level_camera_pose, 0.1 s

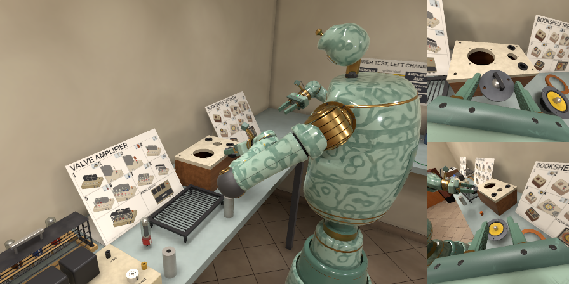R 361 469 1495, -81 43 -39, -44 -2 90, 40. L 89 548 1185, -56 47 69, 77 -1 63, 73. Base. Camera 735, 0 40 92, 100 0 0
R590617624419543461456498590040 L522637546444547569577499563073 B500500500

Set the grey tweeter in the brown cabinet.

L518632557449547572581499558062
